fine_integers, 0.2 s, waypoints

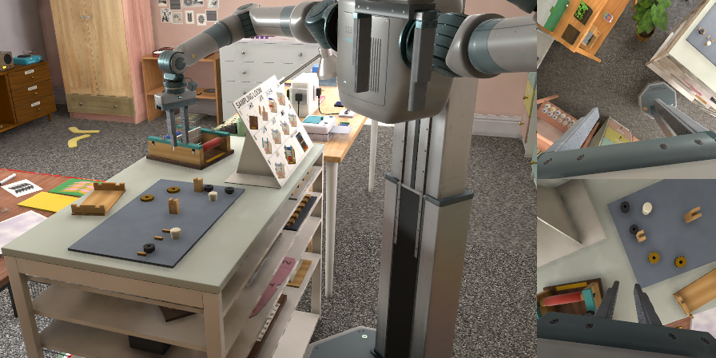R 433 -573 139, 0 1 -100, 97 25 0, 34. L 385 419 495, 0 0 -100, 0 -100 0, 128. Base. Camera 923 1087 698, -41 -83 -38, -89 45 -2
43278,-57336,13906,-19169,-24804,-113,3415,38459,41851,49535,31386,3,49,12800,0,0,0

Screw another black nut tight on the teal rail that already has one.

46494,-50096,13415,-18286,-25444,-96,3415,38452,41863,49537,31369,5,55,12800,-7,17,2
